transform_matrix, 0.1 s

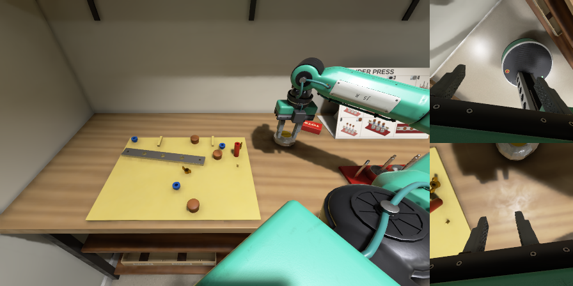R 353 -543 137, 0 0 -100, -63 -78 0, 43. L 350 351 329, 0 1 -100, 0 -100 -1, 110. Base. Head -37 42. Camera 119 -52 526, 59 -45 -66, -61 -80 0
right matrix: 0.775 -0.632 0.004 0.353 -0.632 -0.775 -0.004 -0.543 0.006 0.001 -1.000 0.137; gripper: 0.043
left matrix: 1.000 0.000 -0.002 0.350 0.000 -1.000 0.005 0.351 -0.002 -0.005 -1.000 0.329; gripper: 0.110
base: 0.000 0.000 0.000
head: -0.650 0.726

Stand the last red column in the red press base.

right matrix: 0.832 -0.555 0.008 0.392 -0.555 -0.832 0.004 -0.506 0.004 -0.008 -1.000 0.129
left matrix: 1.000 0.000 -0.001 0.350 0.000 -1.000 0.005 0.351 -0.001 -0.005 -1.000 0.328
head: -0.647 0.726
